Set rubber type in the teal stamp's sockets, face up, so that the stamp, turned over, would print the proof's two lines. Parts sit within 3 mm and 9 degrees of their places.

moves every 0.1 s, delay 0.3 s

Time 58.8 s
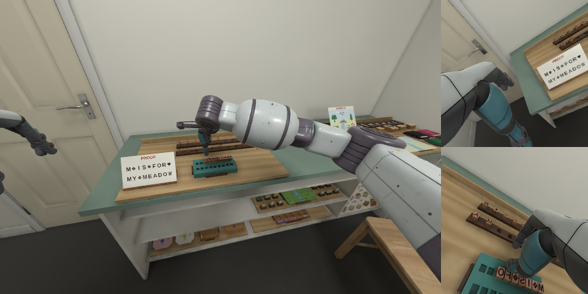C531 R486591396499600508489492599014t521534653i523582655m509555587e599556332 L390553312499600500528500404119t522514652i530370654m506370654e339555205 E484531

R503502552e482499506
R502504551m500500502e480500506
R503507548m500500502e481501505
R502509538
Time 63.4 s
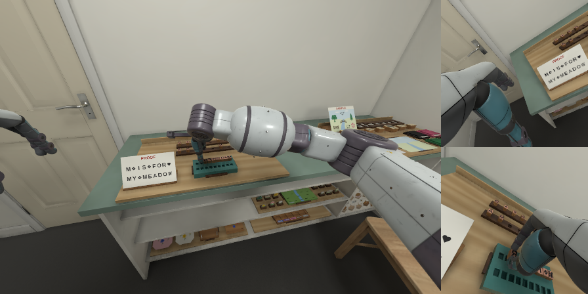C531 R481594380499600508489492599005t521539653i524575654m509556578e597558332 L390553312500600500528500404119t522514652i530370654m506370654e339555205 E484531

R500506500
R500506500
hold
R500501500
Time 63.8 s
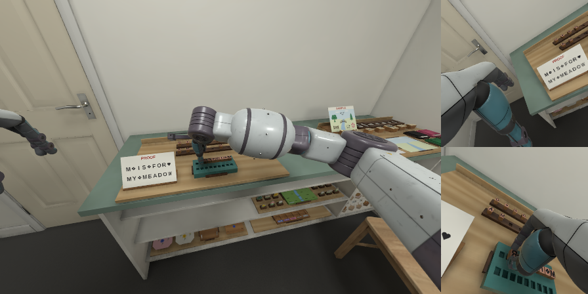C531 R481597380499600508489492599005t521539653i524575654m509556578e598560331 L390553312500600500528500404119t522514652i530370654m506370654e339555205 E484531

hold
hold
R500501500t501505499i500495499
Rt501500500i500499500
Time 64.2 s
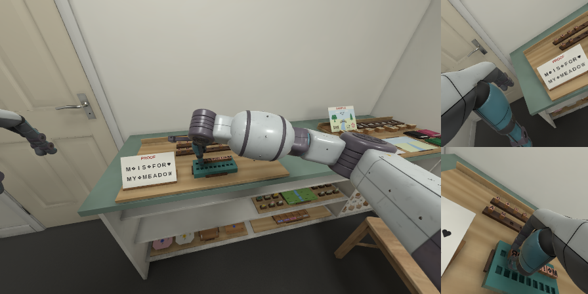C531 R481598380499600508489492599005t521539653i524575654m509556578e598560331 L390553312500600500528500404119t522514652i530370654m506370654e339555205 E484531

Rt500499500i500501500
hold
Rt500499500i500501500
Ri500501500
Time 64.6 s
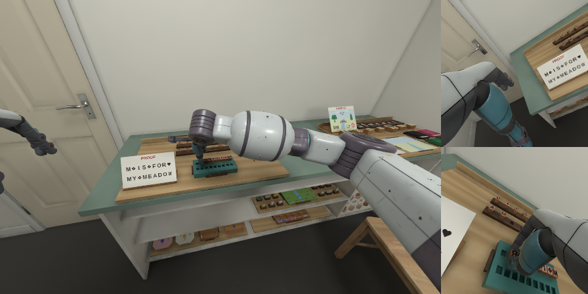C531 R481598380499600508489492599007t522538653i524576655m509556578e598561331 L390553312500600500528500404119t522514652i530370654m506370654e339555205 E484531

R500498500t500497500i500503500
R500496500
R500491500t500498500i500503500m500499503
R502487501i499502500m500500507
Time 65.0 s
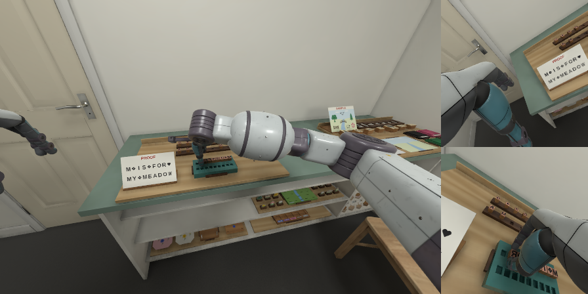C531 R481598380499600508489492599009t522537653i524577655m509556578e598561331 L390553312500600500528500404119t522514652i530370654m506370654e339555205 E484531

R510486509i499502500m500501508e509490498
R520488519m500500508e514490496
R530491529t500499500m500501504e523494492
R536495534m500500503e526496490
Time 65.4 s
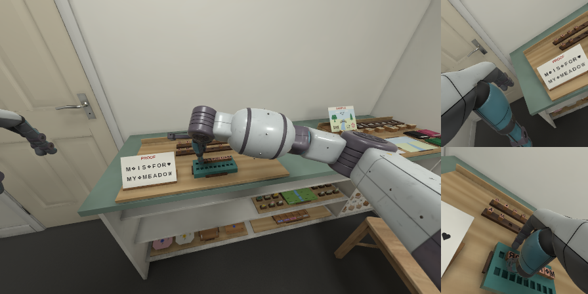C531 R482594381499600509489491599012t521535653i523581655m509555583e599558331 L390553312500600500528500404119t522514652i530370654m506370654e339555205 E484531

R539497537m500500503e526496489
R539497537e522498490
R538498536e521498490
R538499536m500499502e518498491
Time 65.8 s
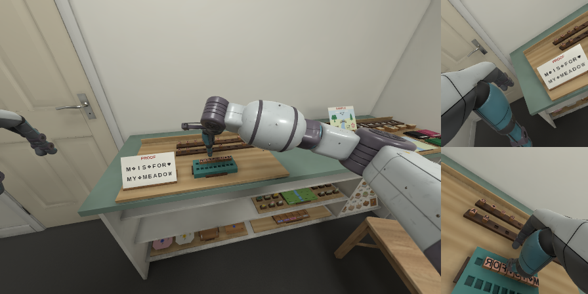C531 R494591393499600508489492599014t521534653i523582655m509556589e608556328 L390553312500600500528500404119t522514652i530370654m506370654e338555205 E484531

R539499536e517497491
R539500536e515498492
R539500536e513498493
R538501536e509499495
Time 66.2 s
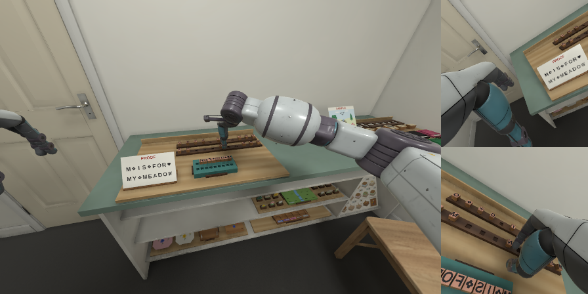C531 R508590406499600508489492599014t521534653i523582655m509555592e614555325 L390553312500600500528500404119t522514652i530370654m506370654e339555205 E484531

R538501537e508499495
R538502536e505501497
R539502536e504500498
R538503536e502499499
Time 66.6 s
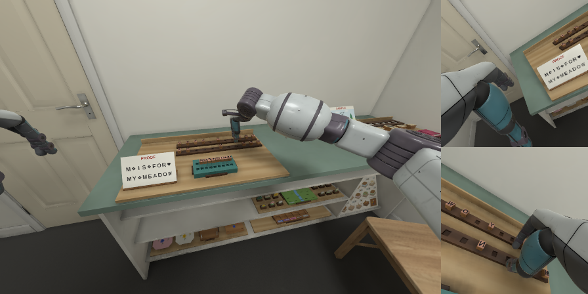C531 R526591423499600508489492599013t521534653i523582655m509554593e620554322 L390553312500600500528500404119t522514652i530370654m506370654e339555205 E484531

R537504536e500498500
R535505533
R529507527
R520510519
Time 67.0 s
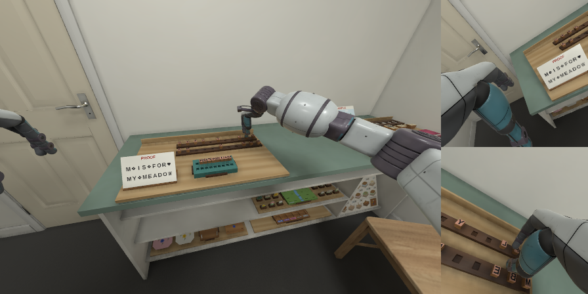C531 R540591436499600508489492599013t521534653i523582655m509554593e621554321 L390553311499600500528500404119t522514652i530370654m506370654e339555205 E484531

R510513510
R503515503
R500516500
R500515500
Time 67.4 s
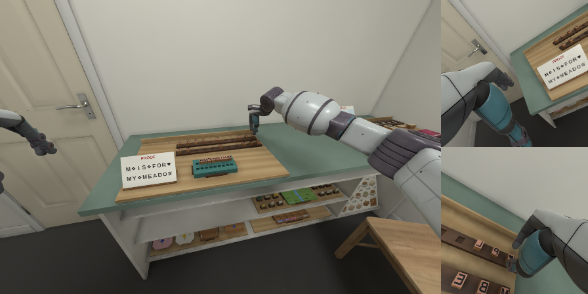C531 R552594447498600508489492599013t521534653i523582655m509554593e619554322 L390553311499600500528500404119t522514652i530370654m506370654e338555205 E484531

R500509500
hold
hold
hold
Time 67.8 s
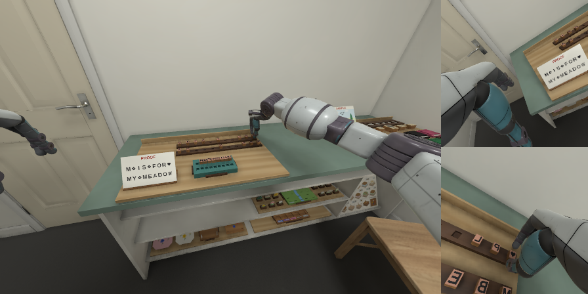C531 R553600448499600508489492599013t521534653i523582655m509554593e619557322 L390553312500600500528500404119t522514652i530370654m506370654e339555205 E484531

hold
Rt500503500i500497500
Rt500504500i500496500
Rt500504500i500495500
Rt500504500i501495500
Rt500503500i501495500
